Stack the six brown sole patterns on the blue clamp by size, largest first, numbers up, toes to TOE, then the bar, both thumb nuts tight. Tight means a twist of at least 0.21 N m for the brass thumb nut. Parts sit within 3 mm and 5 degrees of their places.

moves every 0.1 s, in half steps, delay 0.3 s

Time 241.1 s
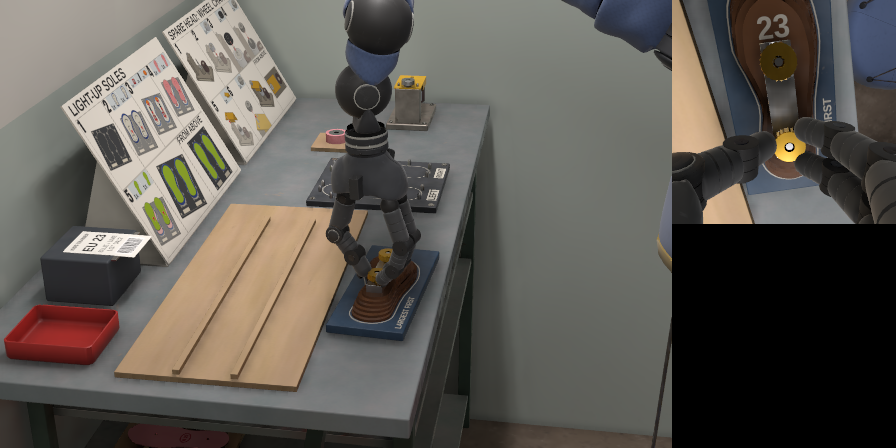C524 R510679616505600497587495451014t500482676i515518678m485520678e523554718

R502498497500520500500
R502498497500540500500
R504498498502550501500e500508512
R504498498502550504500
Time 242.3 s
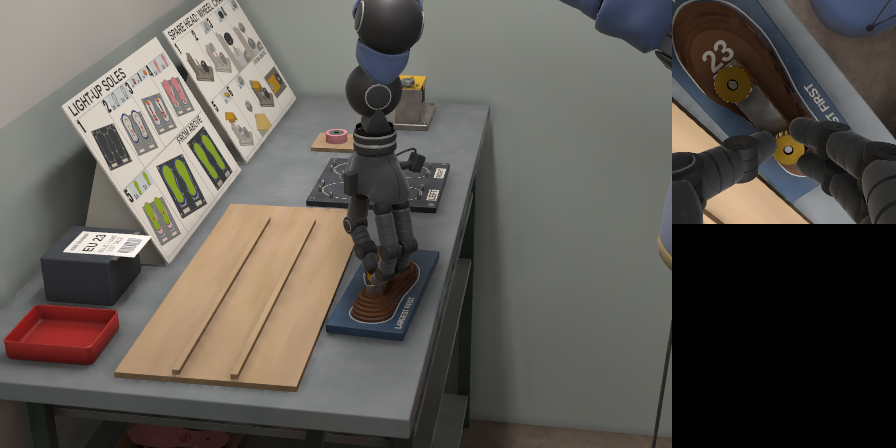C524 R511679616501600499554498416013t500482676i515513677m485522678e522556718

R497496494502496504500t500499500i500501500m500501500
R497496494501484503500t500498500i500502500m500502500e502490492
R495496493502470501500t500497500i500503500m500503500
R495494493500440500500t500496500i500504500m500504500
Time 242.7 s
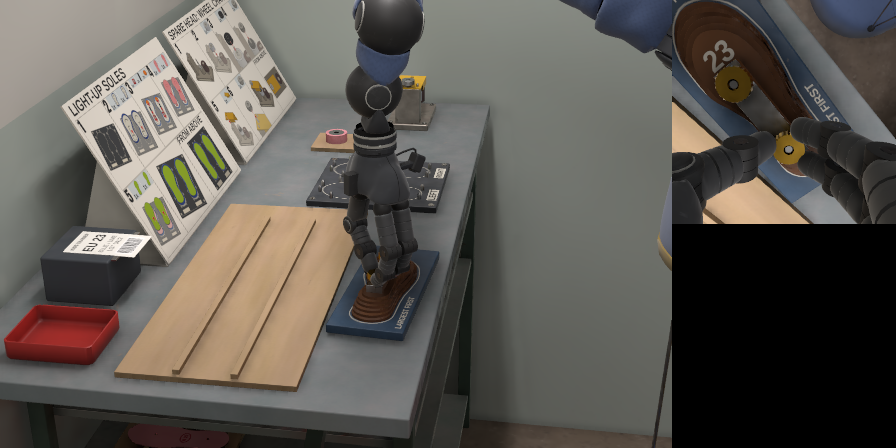C524 R511679616501600499554499416014t500482676i515515677m485523678e522556718

R495494493500414500500t500495500i500508500m500504500
R497494494499402502500i500509500m500499500e505488499
R501494494499402502500i500508500m500498500
R503496495500404500500i500504501
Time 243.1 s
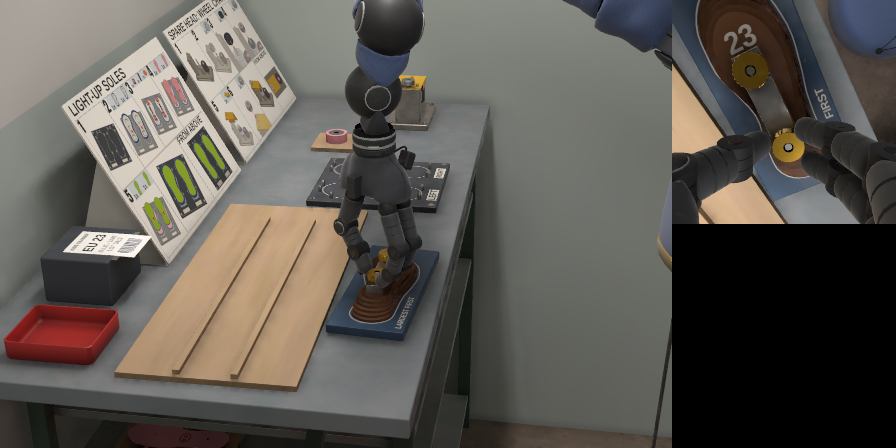C524 R511679616501600500577500437023t500477676i515519678m485526678e522553716

R504500498502406501500i500500501e502492497
R502500497502416501500i500498501
R502498497500430500500i500498500
R502498497500460500500
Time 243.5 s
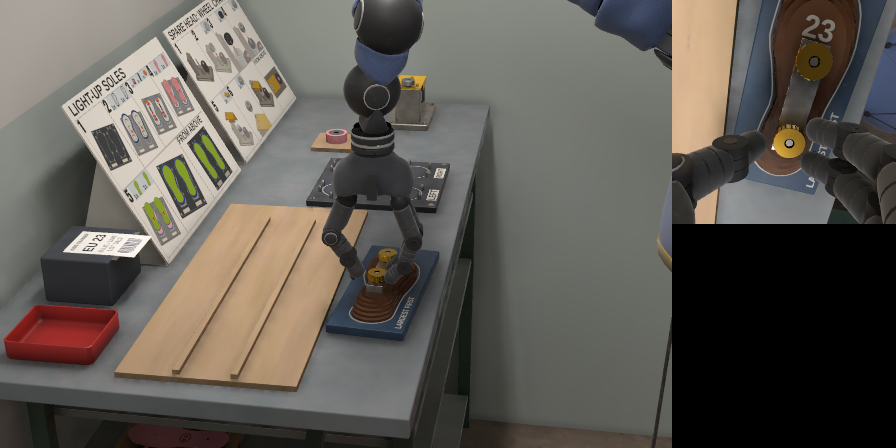C524 R510678615500600500600500510029t500474676i515527678m485525678e523550714

R503498499500486500500
hold
Ri500499500
Rt500503501i500495500m500495500
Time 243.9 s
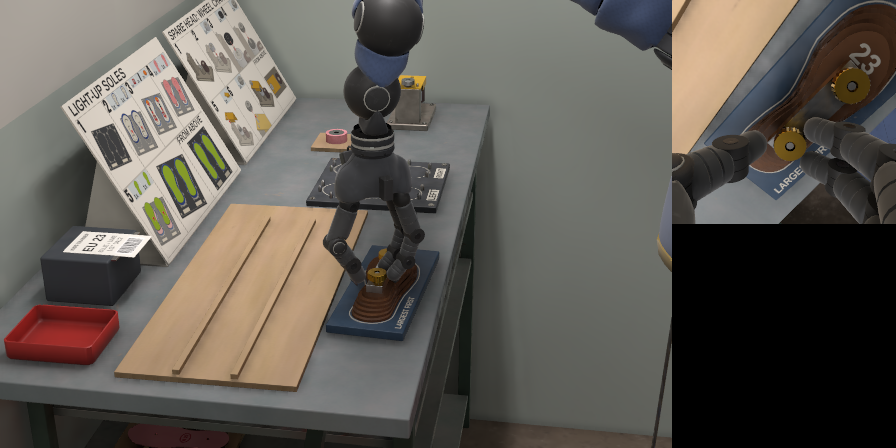C524 R510679615500600500591500542028t500474676i515525678m485525678e523549713

Rt500504501i500494500
Rt500504500i500494500m500494500
Rt500506500i500494500m500500499
Rt500506500i500499500
Rt500505500i500500499
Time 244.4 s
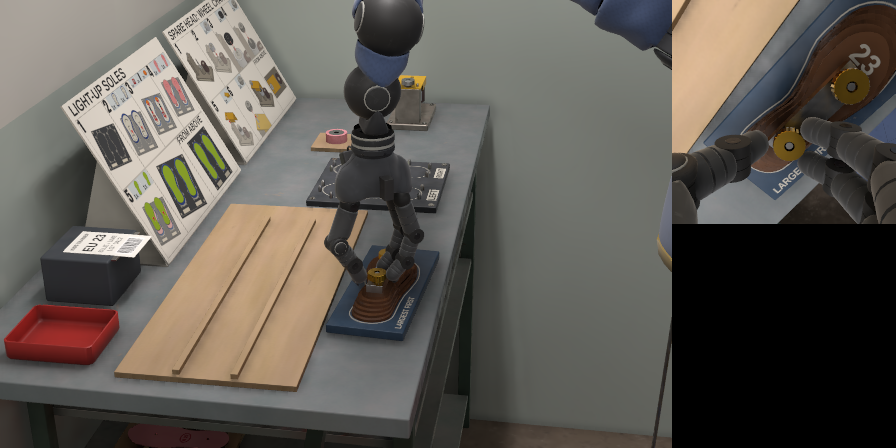C524 R510678615500600500591500541022t500477677i515521678m485522679e523550714

Rt500504498i500494498m500494499
Rt500511495i500487496m500487497
Rt500518491i500481493m500482494
Rt500517492m500485495
Rt500514494i500486495m500488496
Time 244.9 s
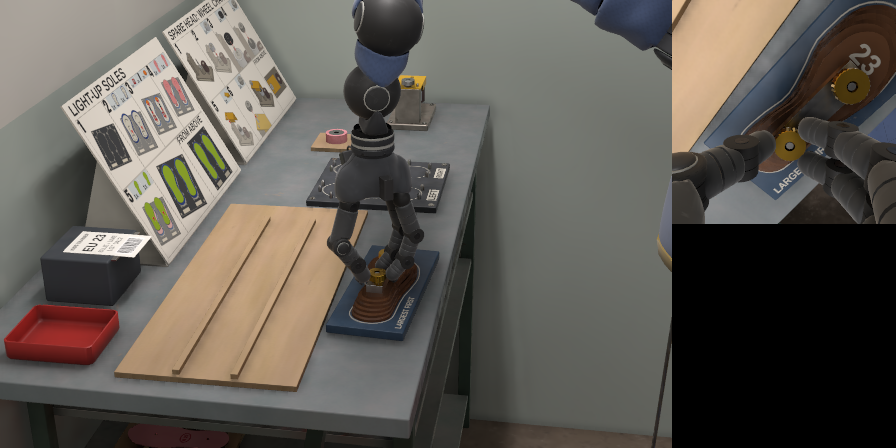C524 R510679615500600500591500541015t500482676i515519678m485520678e523550714

R501498498502510497500t500516493i500485494m500487495e499500497
R501500498503524495500t500518492i500483494m500485495
R501500498501544494500t500519491i500482493m500484494
R500500500501558494500t500516493i500485494m500487495
R502498501500560496500t500518492i500484494m500485495e497516512
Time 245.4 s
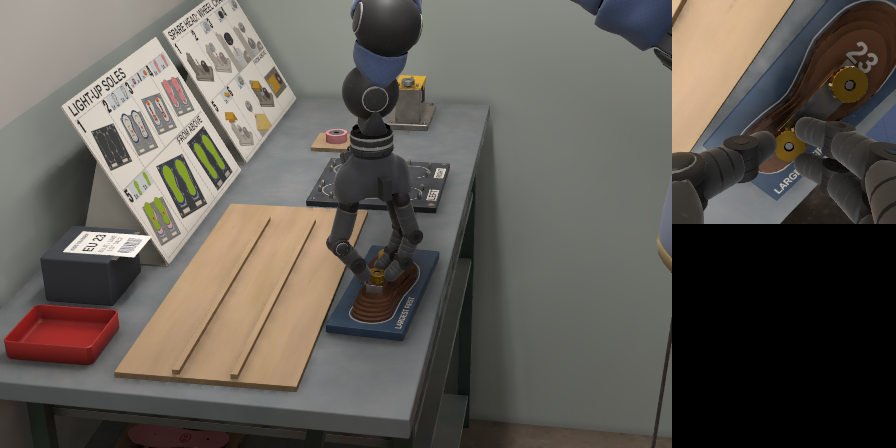C524 R510679615502600501593498537014t500483676i515518678m485520678e523549713

R504498498501552498500t500519491m500483494
R504498498500542500500
R503498495500534500500i500488495m500481493
R502498492499520502500
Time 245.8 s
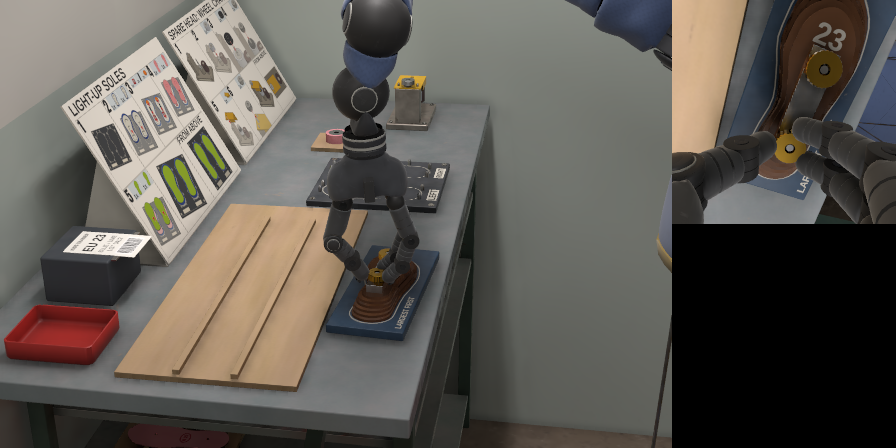C524 R510679616506600500600494496013t500482676i515515677m485522678e522552715

Ri500492496m500479492
hold
R501498491500502500500
Rt500514494i500495498m500484495
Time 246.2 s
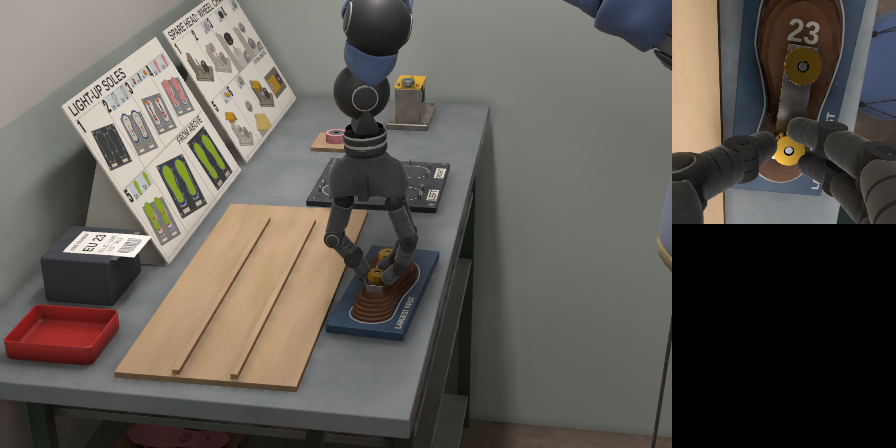C524 R510679616505600499598494481012t500483676i515512677m485522678e522553717

R501496491500502507500t500505498i500498499m500494498
R503494490502500513500t500499500i500501500m500501500
R503494490501494510500t500498500i500502500m500502500
R502496489500484504500t500497500i500503500m500503500
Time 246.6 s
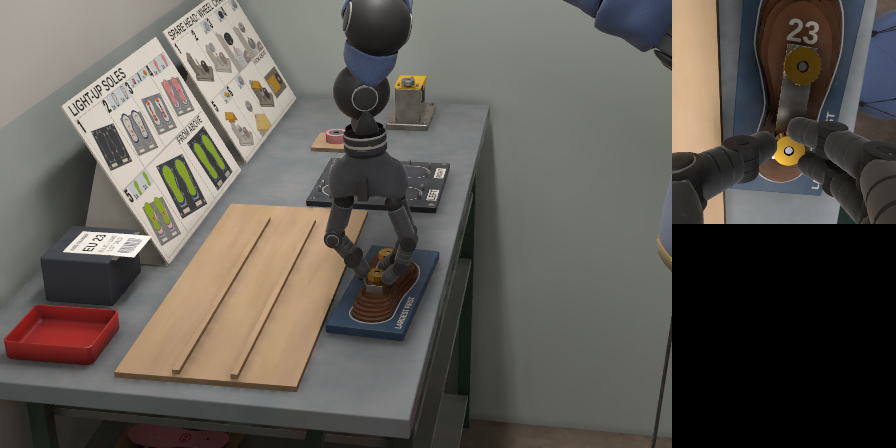C524 R510679616506600499598494481012t500483676i515512677m485523678e522553716

R502496489499470502500t500497500i500505500m500504500e502492497
R502494489500460500500t500494500i500511501
R502494489500458500500i500513501m500500499
R501498494500464500500i500511501m500498500
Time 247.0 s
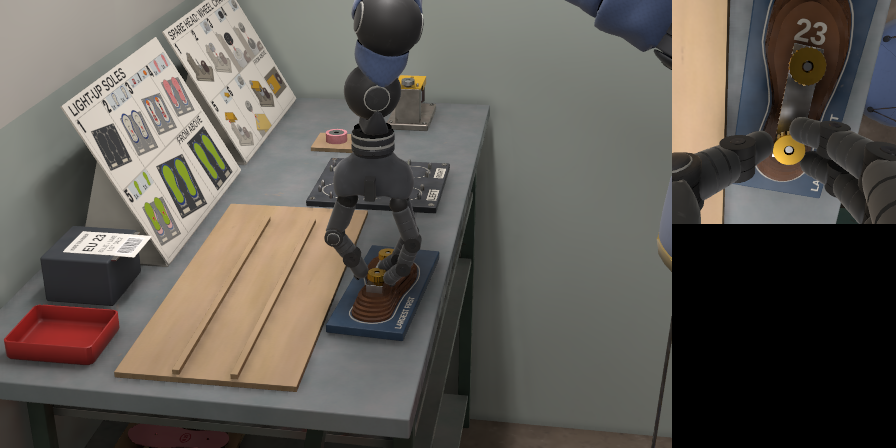C524 R510679616500600500600500492019t500479676i515515677m485526679e522552715

R503498499500478500500i500507501
Ri500500501m500498500
Ri500497500
hold
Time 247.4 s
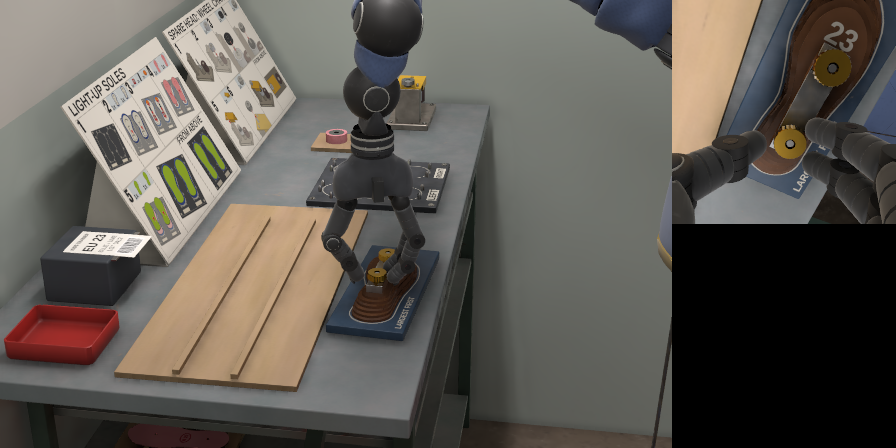C524 R510679615500600500599500516031t500474676i515528678m485526678e522550714

R502498497t500503501i500495500m500495500
R502500497502500497500t500504501i500494500
R502500497501500494500t500504500m500495500
R501500498501500494500t500506500i500494500m500494500
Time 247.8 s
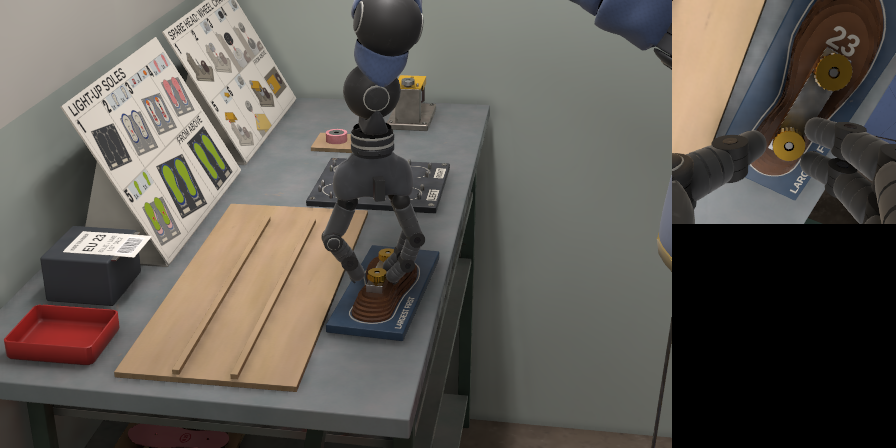C524 R510679615500600500599500517028t500474676i515525678m485524678e523550714

R500500500501502494500t500506500i500499500m500495500
R501500498502508497500t500505500m500499500
R501500498500518500500t500507497i500493497m500493497
R502498501500534500500t500514493i500486495m500487494e504508514
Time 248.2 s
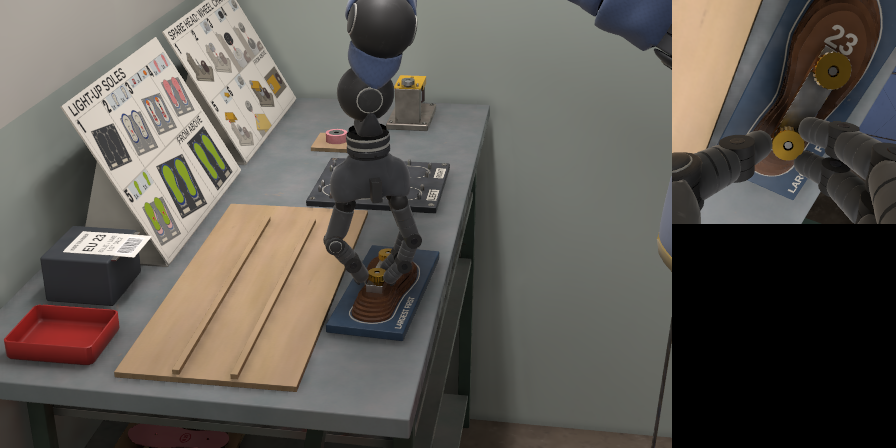C524 R510679615505600501598495517017t500480677i515521679m485519679e522551713

R503498502500548500500t500520490i500482493m500481492
R503498502500554500500
R503496502500550500500i500484494
R504496500500542500500m500482493
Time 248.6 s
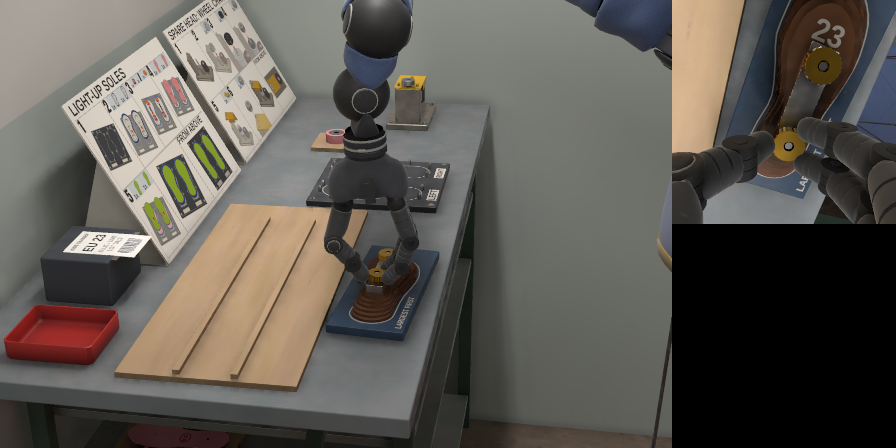C524 R510679615506600500600494500015t500481676i515519678m485519678e522552714

R503498499500534500500e501506510
R502496497500520500500i500486495
hold
Ri500489496m500480492
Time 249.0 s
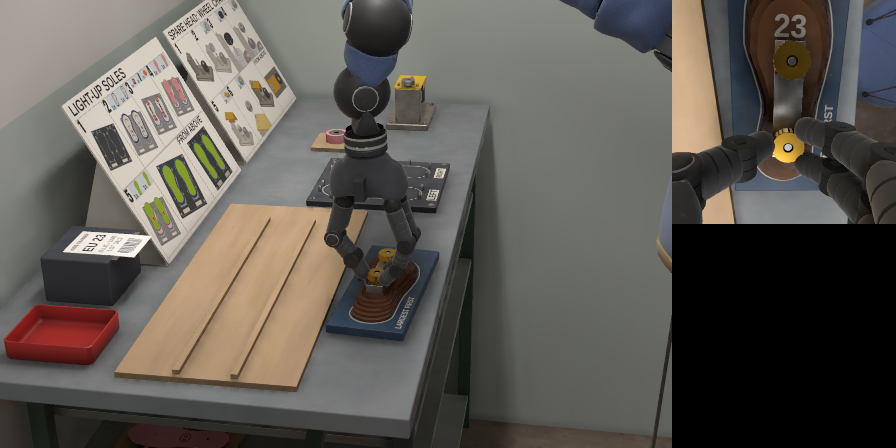C524 R510679616506600498594494468015t500481676i515517677m485520678e522555717

R500496496
R500496496499502502500
R500496496499504502500
R500496496500510500500
R500496496500526500500
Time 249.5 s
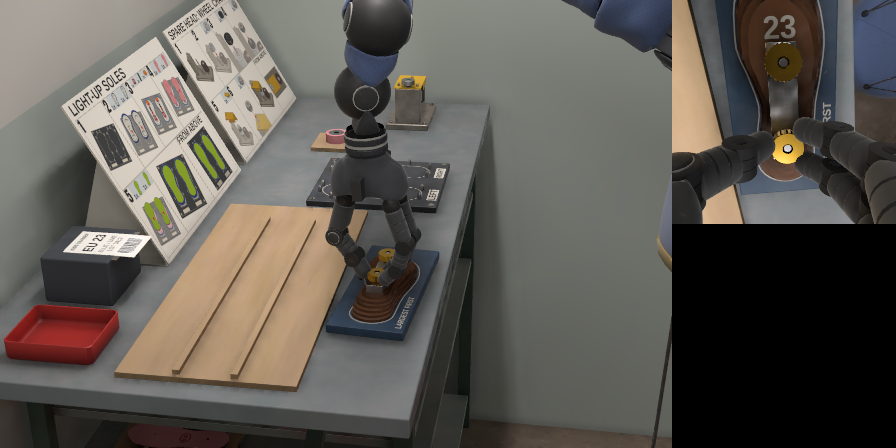C524 R511679616506600498592494462014t500481676i515517677m485520678e522554717

R502496497500538500500
R502496497500540500500
R502496497500532500500
R500496496499520502500
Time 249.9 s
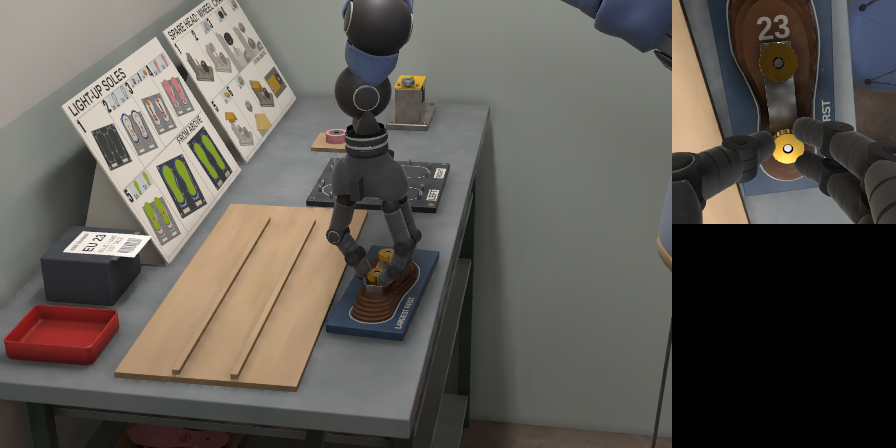C524 R511679616505600497589494454014t500482676i515517677m485520678e522555718

Ri500492497m500478491
hold
hold
R500494493506500506500t500510496i500496498m500488496
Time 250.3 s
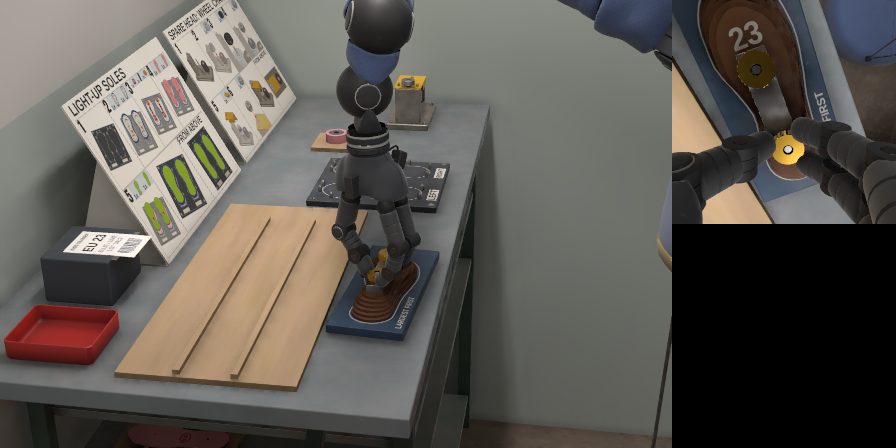C524 R511679616505600496577494436014t500482676i515515677m485521679e522557720

R499494490508498509500t500499500i500499500m500500501e495478469
R499494490507486508500t500498500i500501500m500501500
R500492493501470505500t500498500i500502500m500503500
R500494493501442503500t500497499i500503499m500505499
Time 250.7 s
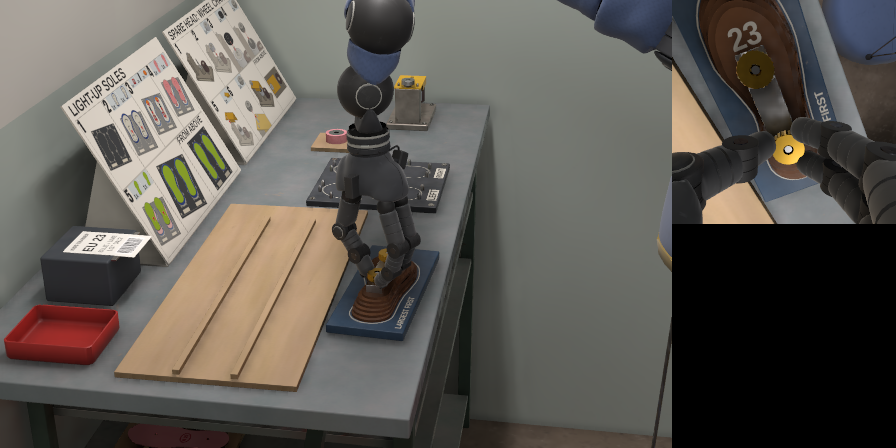C524 R511679616503600498577496436015t500481676i515515677m485522679e522555717

R500494493502418501500t500496500i500505500e501488494
R501496494500422500500t500496500i500506499m500502499
R502496497500440500500i500505500
R503500499500444500500m500499500e502496501
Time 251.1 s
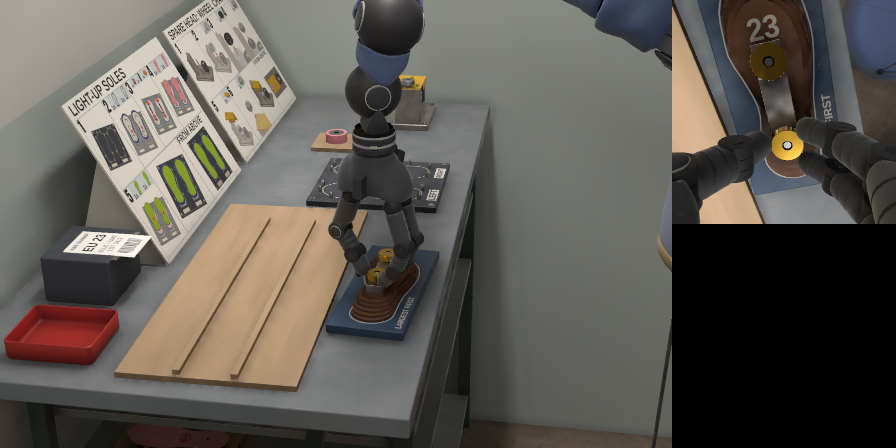C524 R511679615500600500589500454021t500478676i515520678m485524679e522553716

R504500498500442500500i500500501
R504498498500460500500
Ri500499500
hold
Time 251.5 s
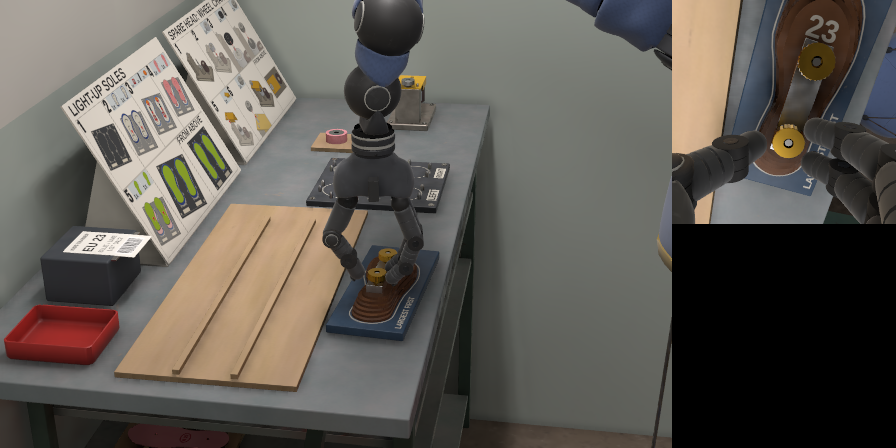C524 R510679615500600500600500508029t500474676i515526678m485526678e522551714

hold
R502500497502500497500t500504501i500495500m500495500
R502500497501502494500
R499500497502508492500t500504500i500495500m500494500
